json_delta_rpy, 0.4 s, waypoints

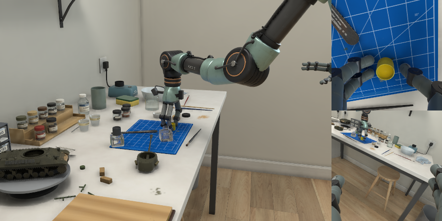R 499 -356 899, 36 92 -15, 90 -30 33, 126, tips 0 -75 146, 12 74 147, -12 74 147. L 532 376 771, 1 0 -100, 50 -86 0, 38, tips 0 28 146, 12 -27 147, -12 -27 147. Camera -452 976 1162, 83 -48 -28, -50 -86 0

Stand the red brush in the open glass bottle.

{"right": {"position": {"x": 0.2, "y": 0.0, "z": -0.1}, "rotation": {"roll": 0.0, "pitch": -0.1, "yaw": 0.0}}, "left": {"position": {"x": 14.2, "y": -8.8, "z": 51.9}, "rotation": {"roll": -0.7, "pitch": -1.3, "yaw": -2.0}, "grip": 0.58, "thumb": {"thumb_x": 0.0, "thumb_y": 20.6, "thumb_z": 0.0}, "index": {"index_x": 0.0, "index_y": -20.7, "index_z": 0.0}, "middle": {"middle_x": 0.0, "middle_y": -20.7, "middle_z": 0.0}}}
